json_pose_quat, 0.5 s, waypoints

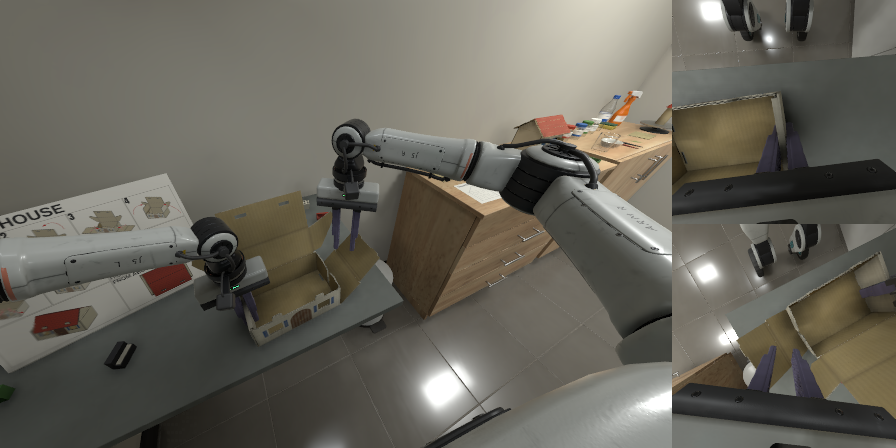R 520 -196 138, -4 5 -100, 50 87 2, 29. L 478 65 21, 0 0 -100, -15 99 0, 9. Base. Camera 148 -30 540, 72 -28 -64, -36 -93 0
{"right": {"position": [0.520, -0.196, 0.138], "rotation": [0.028, -0.258, -0.965, -0.019], "gripper": 0.029}, "left": {"position": [0.478, 0.065, 0.021], "rotation": [0.001, -0.075, 0.997, 0.002], "gripper": 0.009}, "base": [0.000, 0.000, 0.000]}

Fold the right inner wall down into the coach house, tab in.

{"right": {"position": [0.534, -0.286, 0.124], "rotation": [0.010, 0.057, -0.989, -0.133], "gripper": 0.012}, "left": {"position": [0.478, 0.065, 0.014], "rotation": [-0.001, -0.075, 0.997, 0.003], "gripper": 0.007}}
